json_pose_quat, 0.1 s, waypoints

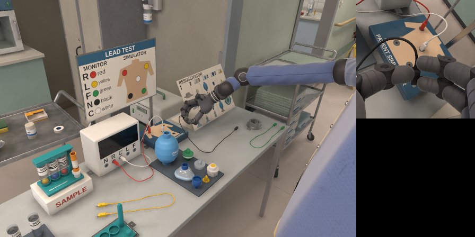R 891 -313 144, 56 49 -67, 81 -50 31, 3, tips 0 -13 158, 15 10 161, -15 13 161. Base. Camera 31 584 862, 61 -61 -50, -69 -72 2
{"arm": {"position": [0.891, -0.313, 0.144], "rotation": [0.061, -0.767, -0.496, -0.403], "gripper": 0.003, "thumb": [0.000, -0.013, 0.158], "index": [0.015, 0.010, 0.161], "middle": [-0.015, 0.013, 0.161]}, "base": [0.000, 0.000, 0.000]}

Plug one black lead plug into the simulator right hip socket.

{"arm": {"position": [0.917, -0.231, 0.113], "rotation": [0.172, -0.738, -0.377, -0.532], "gripper": 0.000, "thumb": [0.000, 0.002, 0.148], "index": [0.015, -0.004, 0.152], "middle": [-0.015, -0.002, 0.153]}, "base": [0.000, 0.001, 0.000]}
